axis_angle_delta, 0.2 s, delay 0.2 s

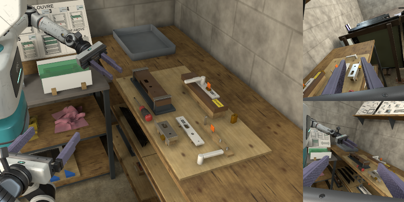R 266 -305 312, 42 90 -7, 91 -42 5, 128. L 481 126 250, 58 -78 -23, -81 -53 -24, 40. Base. Camera 382 -1099 933, 17 81 -56, 98 -20 0

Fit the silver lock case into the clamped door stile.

left position: 0.2 -1.3 -0.3; rotation: -0.14 0.56 0.82 3.1
base: 0.0 0.0 0.0
